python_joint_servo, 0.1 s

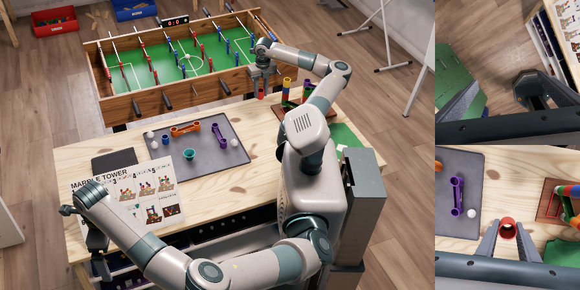R joints 94 125 -86 106 -90 97 49, 159 -748 245, 0 1 -100, -93 -37 -1, 34. L joints 131 36 -114 81 121 -97 40, 628 272 501, 0 0 -100, 0 -100 0, 128. Torso joints 739. Base. Camera 295 916 1610, 3 -70 -72, -100 -3 -2
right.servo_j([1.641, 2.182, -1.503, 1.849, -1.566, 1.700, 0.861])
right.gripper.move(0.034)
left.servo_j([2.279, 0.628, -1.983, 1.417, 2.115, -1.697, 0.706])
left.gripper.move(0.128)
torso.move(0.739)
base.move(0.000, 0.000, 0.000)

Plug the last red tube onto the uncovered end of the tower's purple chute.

right.servo_j([1.619, 2.242, -1.474, 1.676, -1.586, 1.707, 0.628])
right.gripper.move(0.024)
left.servo_j([2.281, 0.626, -1.982, 1.412, 2.117, -1.701, 0.704])
torso.move(0.737)
